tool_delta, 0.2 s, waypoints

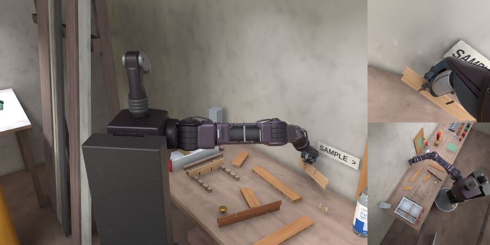R 523 824 1332, -3 99 11, 97 0 25, 0, tips 13 33 104, 20 45 105, 5 45 105, -8 32 49, -18 34 44. Base. Camera 1796, -2 41 91, 100 5 0

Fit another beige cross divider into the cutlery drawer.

R498501500t504529484i497485492m499485491r500500500l500500500 B504505507
